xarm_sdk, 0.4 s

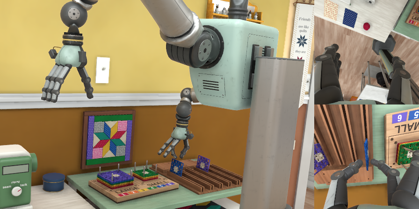R 486 -359 126, 1 4 -100, 28 96 4, 18, tips 0 -19 145, 23 102 129, 0 17 146, -23 102 129. L 341 444 484, 0 0 -100, 0 -100 0, 126, tips 0 76 145, 23 -74 147, 0 -74 147, -23 -74 147. Base. Camera -561 1167 635, 61 -78 -14, -77 -63 8
right.set_servo_cartesian([486.5, -358.5, 125.9, 177.7, -0.2, 163.7])
right.set_gripper_position(121)
right.move_thumb(0.0, -18.6, 144.7)
right.move_index(23.0, 102.3, 129.1)
right.move_middle(0.0, 17.1, 146.5)
right.move_ring(-23.0, 102.4, 129.2)
left.set_servo_cartesian([341.0, 444.1, 484.1, 179.9, 0.1, 0.0])
left.set_gripper_position(850)
left.move_thumb(0.0, 75.7, 144.9)
left.move_index(23.0, -74.1, 146.5)
left.move_middle(0.0, -74.1, 146.5)
left.move_ring(-23.0, -74.1, 146.5)
base.move(0.0, 0.0, 0.0)

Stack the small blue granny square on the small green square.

right.set_servo_cartesian([488.4, -357.3, 97.2, 178.1, -0.1, 164.1])
right.set_gripper_position(126)
right.move_thumb(0.0, -19.8, 144.7)
right.move_index(23.0, 102.0, 129.5)
right.move_middle(0.0, 17.2, 146.5)
right.move_ring(-23.0, 102.3, 129.3)
left.set_servo_cartesian([341.2, 444.0, 484.1, 179.9, 0.1, 0.0])
base.move(-0.1, -0.1, 0.0)
